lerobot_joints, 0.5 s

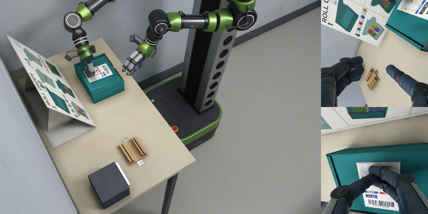R joints -12 25 51 54 -71 87, 593 -1 87, 1 21 -98, -2 -98 -21, 0, tips 0 0 142, 12 -1 144, -12 1 144. L joints -20 -18 115 -2 -79 40, 477 148 186, 81 17 -56, -49 -32 -81, 40, tips 0 29 145, 12 -28 147, -12 -28 147. Torso joints 829. Base. Camera 879 905 1152, -35 -46 -82, -84 54 6
{"right_j1.pos": -11.5, "right_j2.pos": 25.4, "right_j3.pos": 50.9, "right_j4.pos": 54.2, "right_j5.pos": -71.5, "right_j6.pos": 86.8, "right_grip.pos": 0, "right_thumb_x.pos": 0.0, "right_thumb_y.pos": 0.1, "right_thumb_z.pos": 141.9, "right_index_x.pos": 11.5, "right_index_y.pos": -1.2, "right_index_z.pos": 143.9, "right_middle_x.pos": -11.5, "right_middle_y.pos": 1.4, "right_middle_z.pos": 143.9, "left_j1.pos": -19.6, "left_j2.pos": -17.8, "left_j3.pos": 115.3, "left_j4.pos": -1.8, "left_j5.pos": -79.3, "left_j6.pos": 40.0, "left_grip.pos": 32, "left_thumb_x.pos": 0.0, "left_thumb_y.pos": 28.9, "left_thumb_z.pos": 145.3, "left_index_x.pos": 11.5, "left_index_y.pos": -28.3, "left_index_z.pos": 146.9, "left_middle_x.pos": -11.5, "left_middle_y.pos": -28.1, "left_middle_z.pos": 146.6, "t1.pos": 828.8, "forward.pos": 0.0, "left.pos": 0.0, "turn_left.pos": 0.0}

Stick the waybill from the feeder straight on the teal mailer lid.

{"right_j1.pos": -9.6, "right_j2.pos": 10.2, "right_j3.pos": 85.8, "right_j4.pos": 44.1, "right_j5.pos": -81.9, "right_j6.pos": 94.2, "right_grip.pos": 22, "right_thumb_x.pos": 0.0, "right_thumb_y.pos": -24.2, "right_thumb_z.pos": 145.3, "right_index_x.pos": 11.5, "right_index_y.pos": 24.7, "right_index_z.pos": 146.6, "right_middle_x.pos": -11.5, "right_middle_y.pos": 23.7, "right_middle_z.pos": 146.5, "left_j1.pos": -19.7, "left_j2.pos": -18.0, "left_j3.pos": 115.4, "left_j4.pos": -1.9, "left_j5.pos": -79.2, "left_j6.pos": 40.1, "left_grip.pos": 32, "left_thumb_x.pos": 0.0, "left_thumb_y.pos": 29.6, "left_thumb_z.pos": 145.1, "left_index_x.pos": 11.5, "left_index_y.pos": -28.3, "left_index_z.pos": 146.9, "left_middle_x.pos": -11.5, "left_middle_y.pos": -28.2, "left_middle_z.pos": 146.5, "t1.pos": 829.1, "forward.pos": 0.3, "left.pos": 0.0, "turn_left.pos": 0.0}
